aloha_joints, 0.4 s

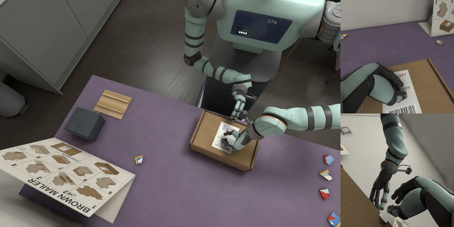R joints 15 6 -62 110 61 80 -128, 410 17 111, 94 -10 -31, 32 4 95, 13, tips 12 26 105, 18 52 105, 4 52 105. L joints 93 51 -90 106 87 -49 118, 496 6 99, -30 -60 -74, -90 -7 42, 9, tips 12 -28 104, 18 -51 105, 4 -49 105. Torso joints 211. Base. Camera 768 -76 850, -36 -19 -91, -34 94 -6
[1.632, 0.890, -1.571, 1.843, 1.526, -0.856, 2.063, 0.12, 0.012, -0.028, 0.104, 0.018, -0.051, 0.105, 0.004, -0.049, 0.105, 0.262, 0.112, -1.077, 1.914, 1.065, 1.396, -2.226, 0.17, 0.012, 0.026, 0.105, 0.018, 0.052, 0.105, 0.004, 0.052, 0.105, 0.211, 0.000, 0.000, 0.000]

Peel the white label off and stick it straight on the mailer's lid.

[1.662, 0.943, -1.570, 1.972, 1.490, -0.894, 2.184, 0.30, 0.012, -0.028, 0.104, 0.018, -0.051, 0.105, 0.002, -0.078, 0.110, 0.335, 0.567, -1.056, 2.329, 1.649, 1.204, -2.182, 0.16, 0.013, 0.027, 0.104, 0.018, 0.052, 0.105, 0.004, 0.053, 0.105, 0.211, 0.000, 0.000, 0.000]
